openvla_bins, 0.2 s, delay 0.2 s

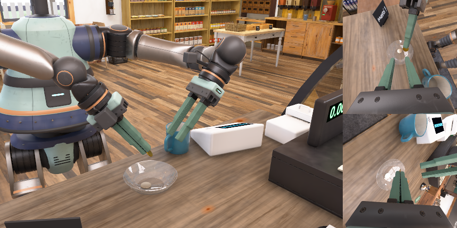R -63 76 694, 62 69 36, 78 -57 -25, 1. L 11 43 694, -56 83 -4, -52 -31 80, 29. Camera 1299, 1 -93 -38

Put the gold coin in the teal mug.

130 118 134 142 147 143 0 129 126 127 128 128 128 92
